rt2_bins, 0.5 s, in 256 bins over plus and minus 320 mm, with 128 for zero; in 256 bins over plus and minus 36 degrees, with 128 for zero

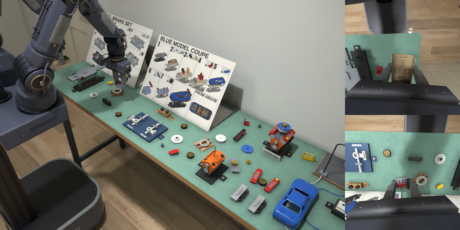R 391 -254 106, 0 0 -100, -11 99 0, 33. L 338 175 93, 0 0 -100, 12 99 0, 56. Base. Camera -285 -1182 807, 58 53 -62, 67 -74 1

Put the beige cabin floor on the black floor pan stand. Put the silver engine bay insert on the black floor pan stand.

0 122 146 155 128 127 176 204 142 126 154 127 129 150 151 128 128 128
